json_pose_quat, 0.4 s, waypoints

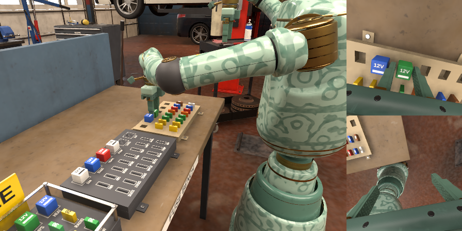R 331 -242 300, 0 0 -100, 0 -100 0, 110. L 548 87 42, 0 0 -100, 0 -100 0, 36. Base. Camera 172 838 427, 33 -84 -43, -93 -36 -1
{"right": {"position": [0.331, -0.242, 0.300], "rotation": [0.000, -1.000, 0.000, 0.001], "gripper": 0.110}, "left": {"position": [0.548, 0.087, 0.042], "rotation": [0.001, -1.000, 0.000, 0.001], "gripper": 0.036}, "base": [0.000, 0.000, 0.000]}

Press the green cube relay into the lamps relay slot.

{"right": {"position": [0.331, -0.241, 0.300]}, "left": {"position": [0.548, 0.087, 0.047], "gripper": 0.000}}
